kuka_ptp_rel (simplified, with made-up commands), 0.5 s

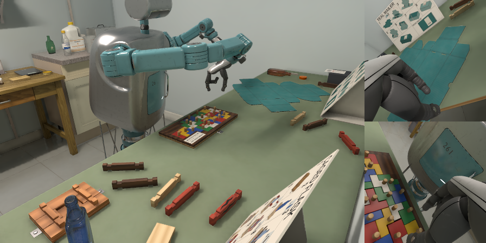R joints 108 -8 -91 58 127 -111 -118, 432 40 934, 0 -1 -100, -98 -19 0, 31, tips 15 15 124, 15 78 126, 7 43 74. L joints 143 111 -103 133 82 -83 22, 381 440 974, 0 0 -100, -100 0 0, 12, tips 15 -27 125, 15 -66 126, 6 -44 74. Torso joints 201. Base. Camera 657 -1071 1310, -30 85 -43, 95 32 -3

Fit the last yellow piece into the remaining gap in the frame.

END
